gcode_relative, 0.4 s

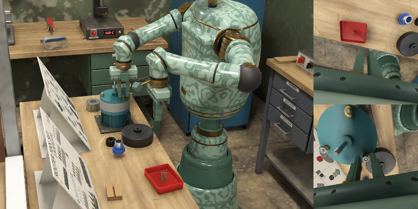R 431 22 166, 0 0 -100, -100 7 0, 22. L 393 386 241, 0 0 -100, 3 -100 0, 10. Base. Camera 822 1706 979, -27 -85 -45, -96 29 4

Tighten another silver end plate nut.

T1 G91 G1 X0.1 Y0.1 Z-0.6 A0.0 B0.1 C-6.2 S0.0
T2 G91 G1 X0.0 Y0.0 Z0.0 A0.0 B0.0 C0.0 S9.8
